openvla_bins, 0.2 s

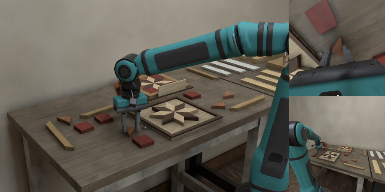R -49 112 1283, 0 92 38, -93 14 -34, 37. Base. Camera 615, 0 -92 -38

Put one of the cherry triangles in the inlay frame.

127 120 125 128 128 128 63 128 128 128
